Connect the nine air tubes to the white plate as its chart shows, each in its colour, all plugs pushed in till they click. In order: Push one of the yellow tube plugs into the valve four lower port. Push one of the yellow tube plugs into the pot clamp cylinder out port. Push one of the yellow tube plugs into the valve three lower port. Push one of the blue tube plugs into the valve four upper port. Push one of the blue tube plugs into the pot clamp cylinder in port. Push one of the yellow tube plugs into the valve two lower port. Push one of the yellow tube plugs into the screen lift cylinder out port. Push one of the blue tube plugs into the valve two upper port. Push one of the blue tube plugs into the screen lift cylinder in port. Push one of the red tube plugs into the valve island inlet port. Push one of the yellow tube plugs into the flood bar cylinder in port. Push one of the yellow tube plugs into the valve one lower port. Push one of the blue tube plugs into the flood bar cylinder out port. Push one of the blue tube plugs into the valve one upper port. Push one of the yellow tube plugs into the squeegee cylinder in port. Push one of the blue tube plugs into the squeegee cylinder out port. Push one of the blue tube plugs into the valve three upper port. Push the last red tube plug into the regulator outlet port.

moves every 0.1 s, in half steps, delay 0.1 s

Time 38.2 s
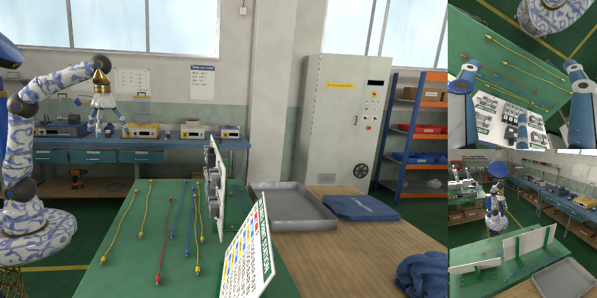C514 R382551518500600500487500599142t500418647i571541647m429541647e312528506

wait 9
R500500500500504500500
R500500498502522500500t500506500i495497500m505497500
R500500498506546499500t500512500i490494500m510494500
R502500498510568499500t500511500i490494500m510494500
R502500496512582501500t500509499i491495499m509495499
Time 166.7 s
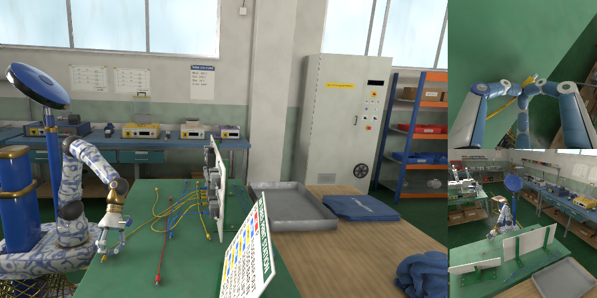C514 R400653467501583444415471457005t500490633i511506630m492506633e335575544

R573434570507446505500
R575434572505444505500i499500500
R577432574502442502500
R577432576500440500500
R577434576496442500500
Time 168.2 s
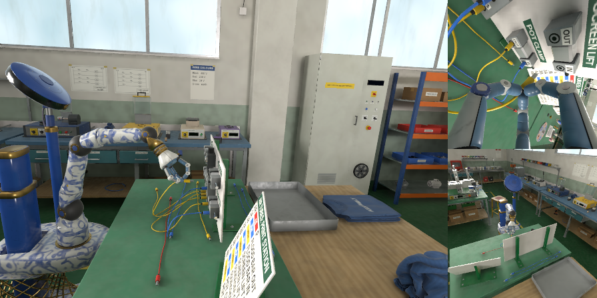C514 R462601526567570475531443424005t500490633i510506630m492506633e340576549

R553490522491482493500
R535500510495492495500
R519500506498496496500m503497497
R508500503i500500501m503497498
hold
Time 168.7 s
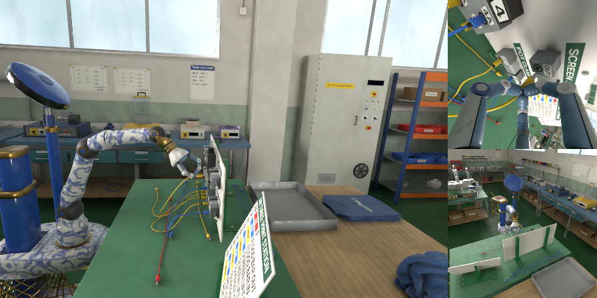C514 R472599531572566479537437432005t500490633i510506630m492506633e348578549

hold
hold
hold
R508498503499496508500
R517496506498492516500
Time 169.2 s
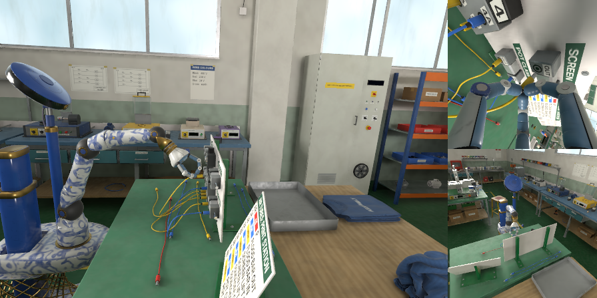C514 R472599531572566479538437432005t500490633i510506631m492506633e348578548

R520500502
R516504498
R514502498500500500500
R514500500
hold
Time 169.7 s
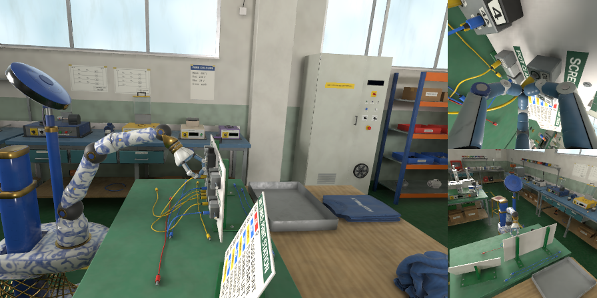C514 R477599531568571481544439434005t500490633i510506631m492506633e357583547

hold
Rm504497497
Ri499499500m504496497
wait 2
R512502503t500504498
R521502504
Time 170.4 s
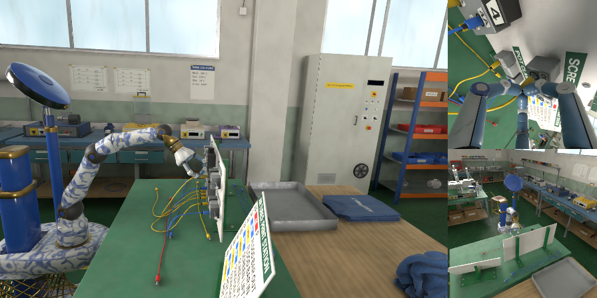C514 R477599531568571481544439434005t500490633i510505631m491506633e358583547

R525504503
R523504503
R522506501
R518504500
hold
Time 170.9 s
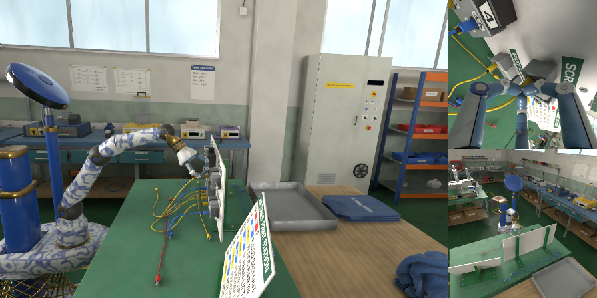C514 R480599532568571481544439434006t500489633i509505631m490505633e362586547

hold
hold
R508506501t500504498i501501500m505499497
R500504500t500499500i504503501m500502499
R496504498t500492500i508505501m494505499
R494502499t500490501i508505502m492505500
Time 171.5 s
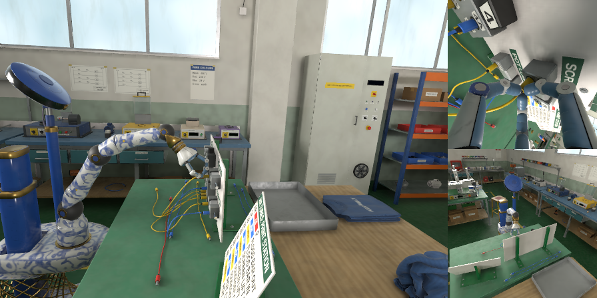C514 R480599532568571481544439434007t500489632i511506631m490506632e361585547

R492498499t500492500i508505502m491504500
R494498499i507504502m495502501
Ri504502501
Ri501500500
Ri499499500
hold
R496500504
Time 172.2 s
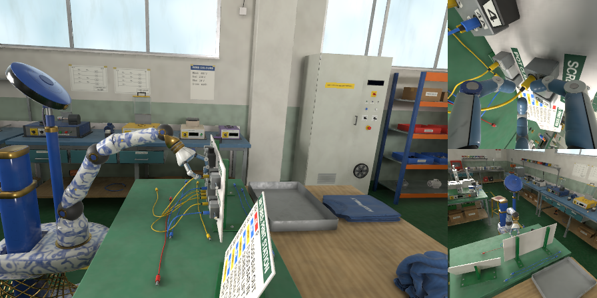C514 R478599532568570481544439434027t500479632i519511633m482510633e359584547

R482498520498494504500
R466500540497488510500
R456510574498480516500
R455526602499472522500
R453532614499468524500
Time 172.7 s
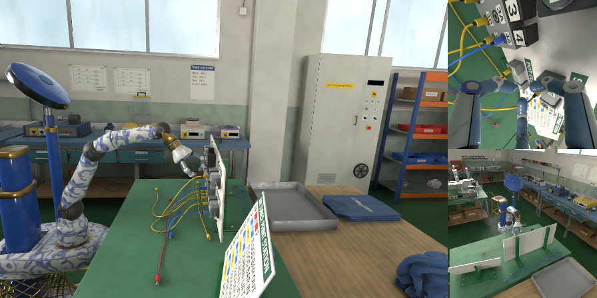C514 R471601543564576487556442440027t500479632i519511633m481511633e355581549

R453534616499466524500e493496511
R453534618501464524500
R453534616503464522500
R451534618505464522500
R453534616506464519500
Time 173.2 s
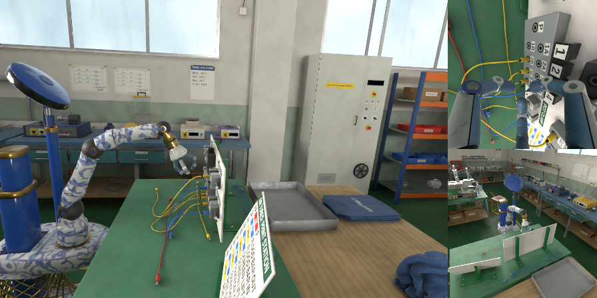C514 R458610575549587504582456463027t500479632i519511633m481511633e351580553

R455536616506462517500
R453534618508460515500
R453534616510462515500
R453536618510462513500
R453536618511460511500
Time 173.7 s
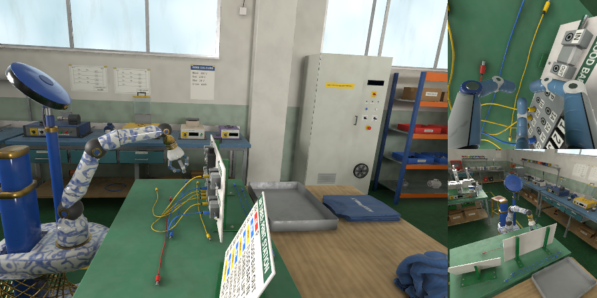C514 R445620607531592523595470491027t500479632i519511633m481511633e353580557

R453534616513460509500
R457538614515462508500
R463540613517462508500
R480552607517462506500e552532514
R501564597519464504500
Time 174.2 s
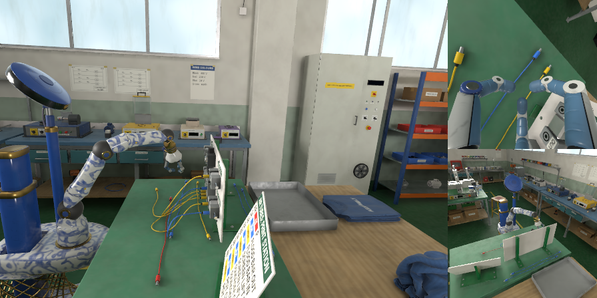C514 R433630638513590542594476523027t500479632i519511633m481511633e359584562

R527574573518468502500
R545576555516472500500
R547566539514480500500
R539552526512486499500
R526534513508492499500
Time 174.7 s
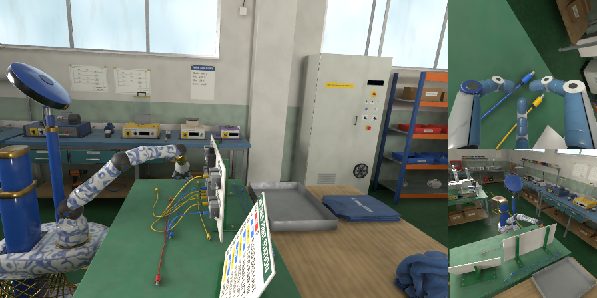C514 R440648655499583555587473542027t500479632i519511633m481511633e377598568

R515518506504496500500
R506506503
hold
hold
hold
R499514512
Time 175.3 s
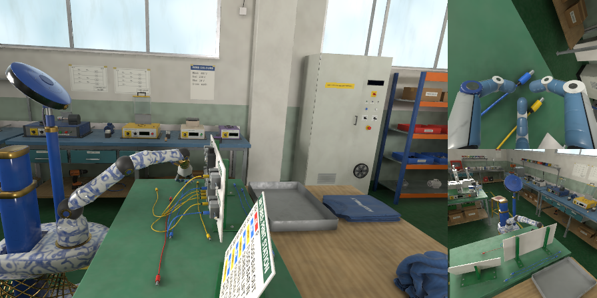C514 R443651656498582557585472544027t500479632i519511633m481511633e381603569

R501528522500502500500m501500499
R500532520t500502499i497498498m504498498
R499524510t500501500i499499500m501499500
R498514502t500501500i497499499m503499499
Ri500500501m499500501
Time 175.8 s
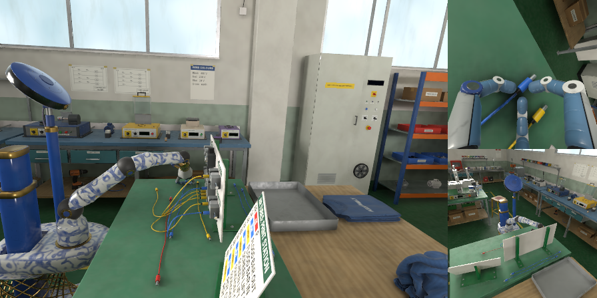C514 R443657660498582557586472543023t500481632i517510632m483510632e382605571

Rt500498502
hold
Rt500501501i498499500m502499500
Rt500504501i496498500m504498500
hold
R502506502t500504500i496498500m504497500
Rt500504500i496497500m504497500
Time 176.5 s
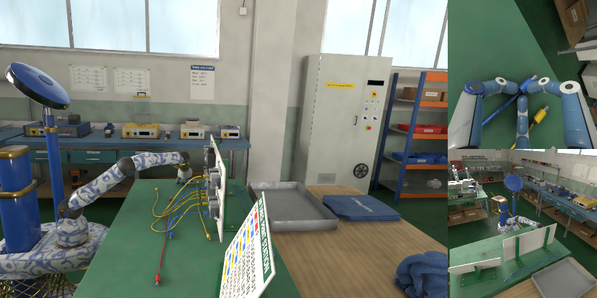C514 R443657660498582557586472543016t500484632i514508633m486508632e382605571

Rt500504500i500500501m504497500
Rt500504500i500501500m504497500
Rt500500499i498499499m501499499
R500506502t500502497i494497496m504497496
hold
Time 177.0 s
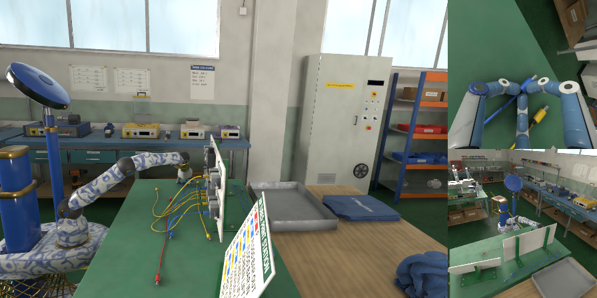C514 R443657660498582557586472543011t500488633i514508633m490506633e382605570

Rm504498497
Rt500502499i496498499
hold
Ri498499501
hold
R498502502500502500500
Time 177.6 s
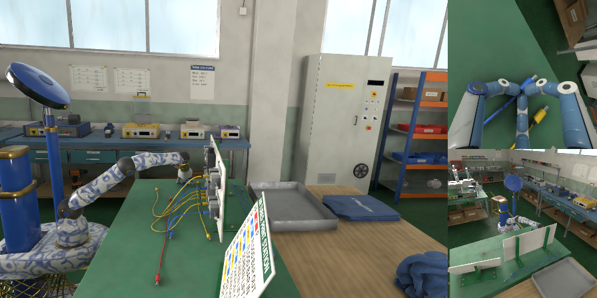C514 R443657660498582557586472543008t500488632i511506630m490506632e382605570

R497484508t500503499i499499501
R492462517504504500500m504497497
R480442539508510497500i497499499
R470430558512516497500t500501500i499500500m501498499
R466426570514518496500m502498499
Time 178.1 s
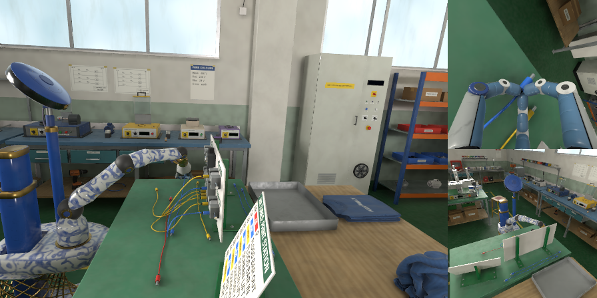C514 R440649666502580560588469537006t500489632i510505631m491506632e380603572

R466424570516520496500
R465418566516520496500
R465416558518518496500
R467408548520518496500
R468402538519518494500
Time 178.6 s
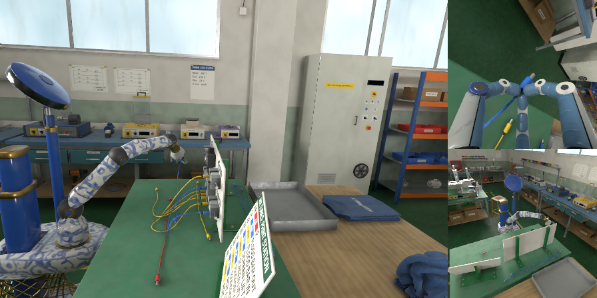C514 R431627683516570569591463517006t500489632i509506631m491505632e370595578

R471400526519518494500
R472398515519518494500
R474394505521516491500
R476392499521514490500
R477394493519514490500
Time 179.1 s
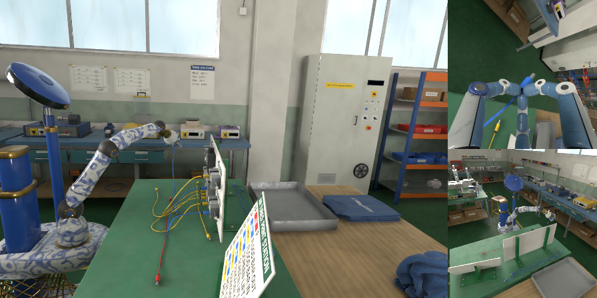C514 R424599689531556577590456495006t500489632i509506631m491505632e358587578

R477394491519514492500
R479394488519514492500
R480394486521514491500
R479394488521512491500
R479394488521512491500
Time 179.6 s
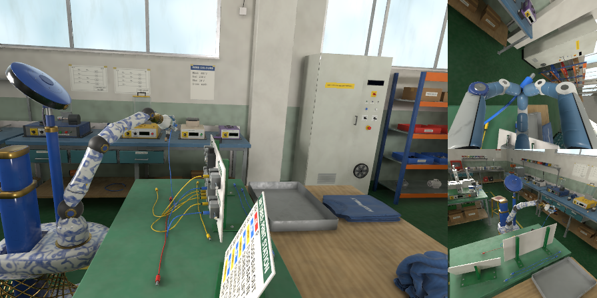C514 R419573686544541580585452477006t500489632i509506631m491505632e347581576

R483408490519510492500
R485428492515508492500
R493460495
R498484498
R500498500502500500500
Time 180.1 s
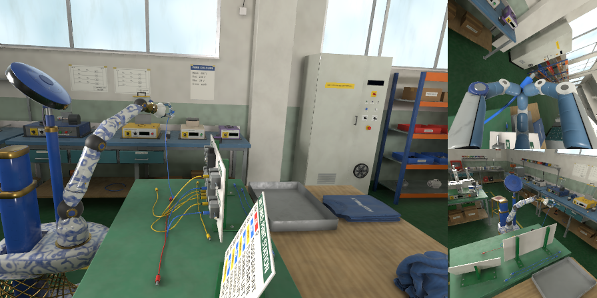C514 R415552684552527581580452464006t500489632i509506631m491505632e343580577

R500500500
hold
hold
hold
R500496496
